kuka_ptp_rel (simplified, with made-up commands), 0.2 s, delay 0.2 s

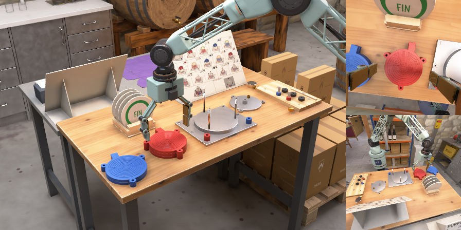R joints -41 46 78 0 57 -139, 724 596 56, 0 0 -100, -1 -100 0, 176. Torso joints 40. Camera -432 1356 899, 72 -49 -48, -57 -82 -2

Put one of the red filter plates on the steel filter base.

PTP_REL {A1 -0.02, A2 0.56, A3 0.94, A4 -0.04, A5 -1.78, A6 0.53}
GRIP(171.9)
